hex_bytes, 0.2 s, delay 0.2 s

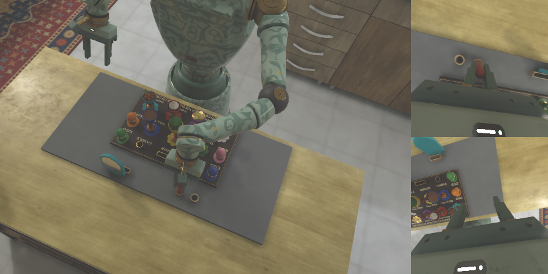R -269 842 780, -11 96 -27, -93 0 38, 60. L 16 1008 423, -11 96 -25, -93 0 37, 17. Base. Camera 1096, 8 86 51, 100 -9 0

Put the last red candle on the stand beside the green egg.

80080080080080080073B7D88E0704800800800E9C800800800
